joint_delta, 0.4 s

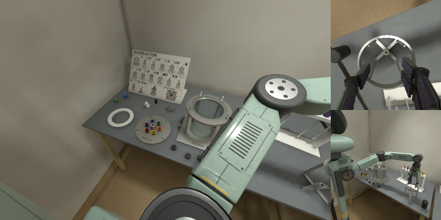R joints 15 109 91 74 71 94 110, 578 -481 949, 0 0 -100, 35 94 0, 58. Torso joints 618. Base. Head 22 45. Camera 232 30 1351, 66 26 -70, 37 -93 0

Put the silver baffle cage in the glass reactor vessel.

R491465523535528458484500 B500500500
